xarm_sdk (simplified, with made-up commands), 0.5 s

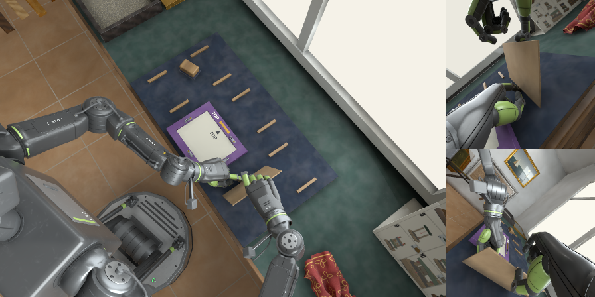R 447 -304 141, 36 42 -84, 25 82 52, 21, tips 15 23 105, 17 75 107, 6 44 73, -10 40 65, -22 39 59. L 414 -214 16, 4 -15 -99, -84 54 -12, 0, tips 33 -78 94, 29 -110 121, 5 -40 64, -10 -38 58, -22 -38 54. Base. Camera 259 -359 1042, 23 20 -95, 64 -77 -1
right.set_servo_cartesian([446.5, -304.1, 140.7, 148.3, 11.0, 156.4])
right.set_gripper_position(188)
right.move_thumb(15.5, 22.9, 105.4)
right.move_index(16.6, 74.7, 106.9)
right.move_middle(6.4, 43.6, 73.2)
right.move_ring(-10.0, 40.4, 64.8)
right.move_little(-21.6, 39.3, 58.7)
left.set_servo_cartesian([413.8, -214.5, 16.4, -173.3, -6.3, -123.4])
left.set_gripper_position(0)
left.move_thumb(32.9, -77.9, 94.4)
left.move_index(28.8, -110.0, 121.2)
left.move_middle(5.3, -40.1, 63.6)
left.move_ring(-9.9, -38.0, 58.4)
left.move_little(-21.8, -37.7, 54.5)
base.move(0.0, 0.0, 0.0)

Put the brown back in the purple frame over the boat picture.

right.set_servo_cartesian([454.2, -283.9, 130.2, 152.6, 14.2, 155.5])
right.set_gripper_position(0)
right.move_thumb(18.2, 40.5, 100.8)
right.move_index(18.6, 55.7, 102.3)
right.move_middle(6.5, 43.7, 67.0)
right.move_ring(-10.0, 40.4, 58.9)
right.move_little(-21.0, 40.1, 53.8)
left.set_servo_cartesian([412.2, -215.9, 14.4, -173.9, -6.3, -123.9])
left.move_thumb(33.1, -78.4, 94.6)
left.move_index(31.3, -106.4, 122.3)
left.move_middle(5.3, -40.2, 63.5)
left.move_ring(-10.0, -38.1, 58.3)
left.move_little(-21.8, -37.3, 55.1)
base.move(0.2, 0.1, 0.0)
